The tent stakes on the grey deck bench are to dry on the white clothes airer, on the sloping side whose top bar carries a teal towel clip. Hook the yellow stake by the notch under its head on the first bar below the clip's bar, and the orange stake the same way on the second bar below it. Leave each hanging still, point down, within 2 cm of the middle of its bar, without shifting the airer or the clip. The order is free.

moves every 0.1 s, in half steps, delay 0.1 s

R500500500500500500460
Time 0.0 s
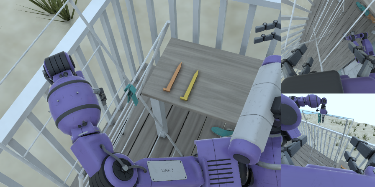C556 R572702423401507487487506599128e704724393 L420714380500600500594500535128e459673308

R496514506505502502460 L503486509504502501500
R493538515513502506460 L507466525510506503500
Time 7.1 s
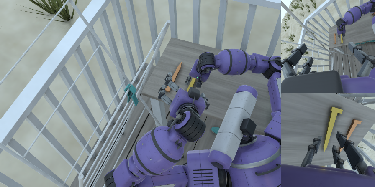C556 R523834488480595525412471539045e616800475 L506721401498551586588542477128e448745324

hold
R500502500
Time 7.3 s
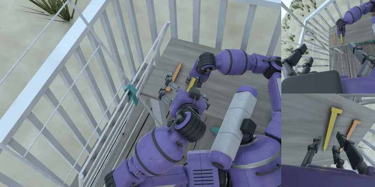C556 R523834488480595525412471539045e616800475 L506721401498551586588542477128e448745324

hold
Re509474501
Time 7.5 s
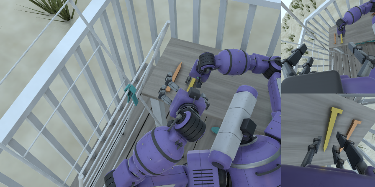C556 R523834488480595525412472539045e616800475 L506721401498551586588542477128e448745324

Re517446500
Re516436499
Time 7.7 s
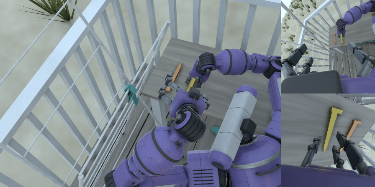C556 R523834488480595525412472539045e617798475 L506721401498551586588542477128e448745324

Re511436496
Re511438494
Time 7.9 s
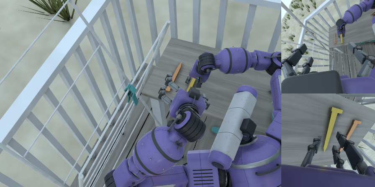C556 R523834488480595525412472538045e618791475 L506721401498551586588542477128e448745324

Re510440492
Re503440490
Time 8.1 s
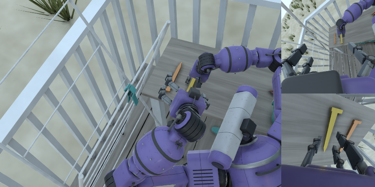C556 R523834488480595525412472539045e619784474 L506721401498551586588542477128e448745324

Re502438489
Re502442489
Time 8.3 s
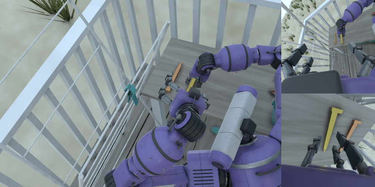C556 R523834488480595525412472538045e620777473 L506721401498551586588542477128e448745324

Re500450487 Le500502500
hold
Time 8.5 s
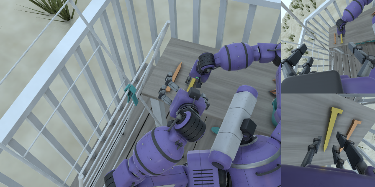C556 R523834488480595525412472539045e620771472 L506721401498551586588542477128e448745324

hold
hold
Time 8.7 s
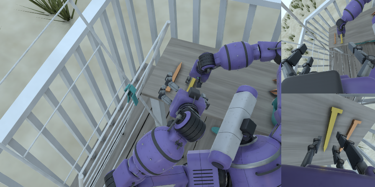C556 R523834488480595525412471539045e620767471 L506721401498551586588542477128e448745324

R494518508492500496500
R491534516485500493500
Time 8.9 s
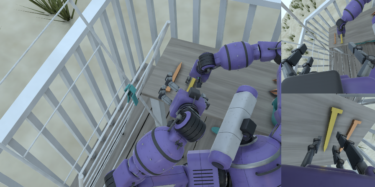C556 R523834488480595525412471539045e620768471 L506721401498551586588542477128e448745324

R490542518482500491500
R489540517482498491500
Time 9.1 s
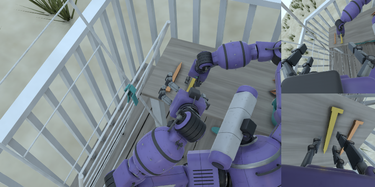C556 R522838490483597519412476540045e617770472 L506721401498551586588542477128e448745324

R491540512484498491500
R492538507489500493491e474518505
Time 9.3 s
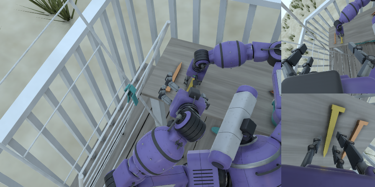C556 R521842492486598512411482541045e613773473 L506721401498551586588542477128e448745324

R497528503494500496500e482508502
R498516501
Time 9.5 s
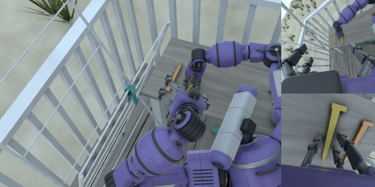C556 R520847492489599507410487542045e610775474 L506721401498551586588542477128e448745324

hold
R500510500501500502500
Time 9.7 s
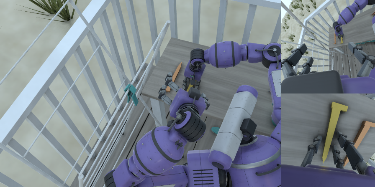C556 R520848493490599506410488542045e608775474 L506721401498551586588542477128e448744324

R496510501501500504472
R499508503
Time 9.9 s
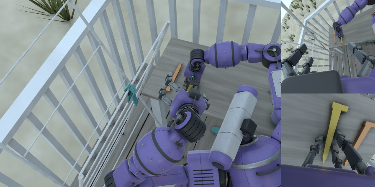C556 R520848492490599506410489542037e608775474 L506721401498551586588542477128e448745324

hold
hold
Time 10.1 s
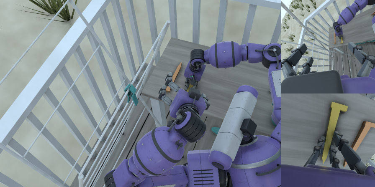C556 R520848492490599506410488541020e609775474 L506721401498551586588542477128e448745324

R500498500
R501482497
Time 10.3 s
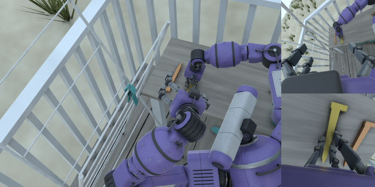C556 R520848492489599506410488541020e609775474 L506721401498551586588542477128e448745324

R507456491507502502490
R515428482515502507500
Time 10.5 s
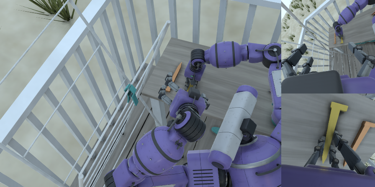C556 R520847492489599507410487542019e609775473 L506721401498551586588542477128e448745324

R515434482516500509500
R507466491508500506500
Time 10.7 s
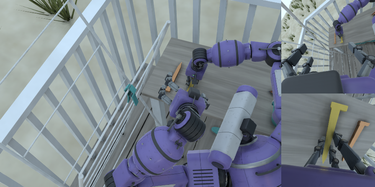C556 R522839490487598513411483541019e613771472 L506721401498551586588542477128e448745324

hold
hold
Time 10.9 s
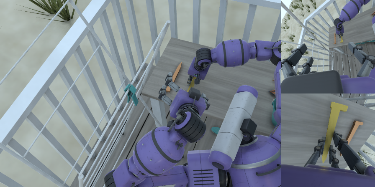C556 R523835489484597516411479541019e616769472 L506721401498551586588542477128e448745324

hold
hold
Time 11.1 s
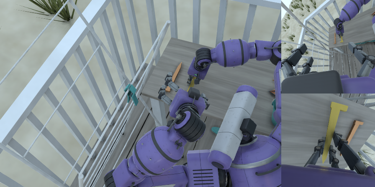C556 R523835489484597516411479541019e616769472 L506721401498551586588542477128e448745324

hold
R487488481492500503500
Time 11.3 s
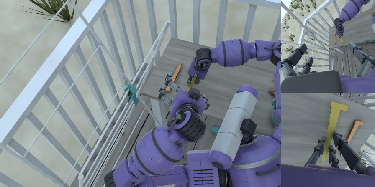C556 R523835489484597516411479541019e616769472 L506721401498551586588542477128e448745324

R475474458483498506500e490492497
R464462440474498509500e487490498
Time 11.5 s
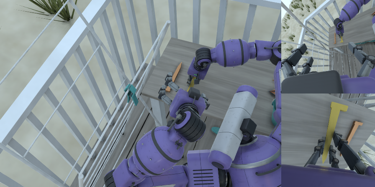C556 R522835489484598515411479541019e616769472 L506721401498551586588542477128e448745324

R457456430469498513500
R452452423467498514500
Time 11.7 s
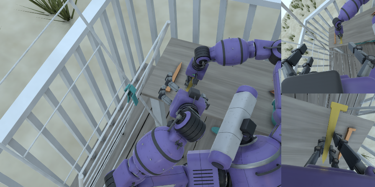C556 R518830481480598504412480542019e614768471 L506721401498551586588542477128e448745324

R454452423467498514500
R456452422467498514500
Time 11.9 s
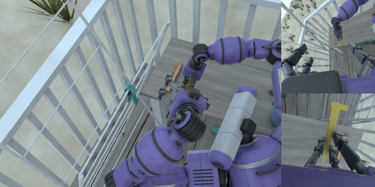C556 R513825473475597492412481544019e612768472 L506721401498551586588542477128e448745324

R456452422467498514500
R456450422467496514500e477502502
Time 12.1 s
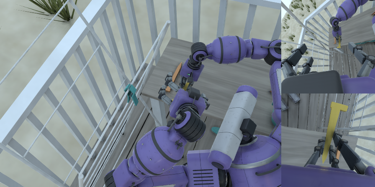C556 R509820467472594483413482546019e610768472 L506721401498551586588542477128e448745324

R456448422465496514500
R457448424465498514500
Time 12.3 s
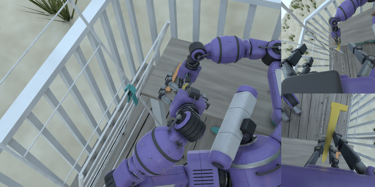C556 R503814456466589469413484547019e607769472 L506721401498551586588542477128e448745324

R457448424467498514500
R455448425467498514500
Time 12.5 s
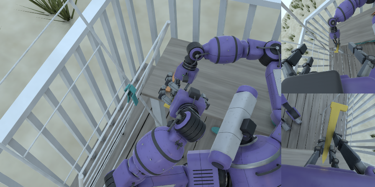C556 R498808447462582457414485548019e605770472 L506721401498551586588542477128e448745324

R455448425467498514500
R455448425465498514500e469522502
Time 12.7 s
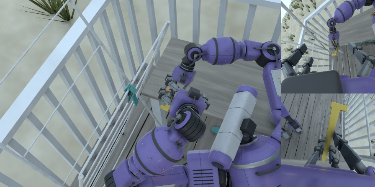C556 R493802439459574447414487549019e601772473 L506721401498551586588542477128e448745324

R455446427465498514500e466522501
R453446427467498514500e464526500
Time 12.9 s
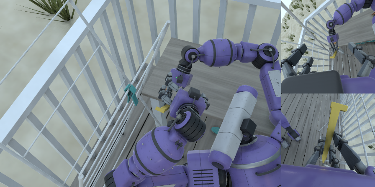C556 R489798432456567440414489550019e598774473 L506721401498551586588542477128e448745324

R452446428467498514500e457528498
R452446428467498514500e454532497
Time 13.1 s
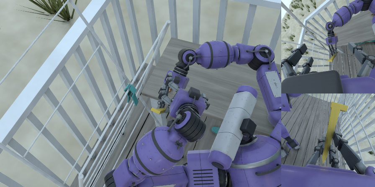C556 R483790422453554430414491550019e593777473 L506721401498551586588542477128e448745324

R450448430467498514500e449538494
R448448431465498514500e444536490
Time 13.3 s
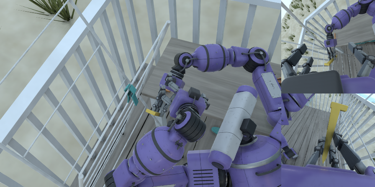C556 R477784414452542423414494550019e588780472 L506721401498551586588542477128e448745324

R447446432464498513500
R445448432466500512500
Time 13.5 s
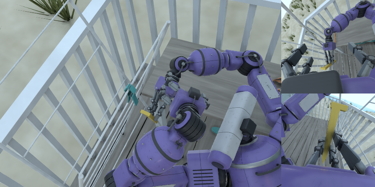C556 R472778406451529418414496550019e582783471 L506721401498551586588542477128e448745324

R446450436468500511500
R454458448472500510500
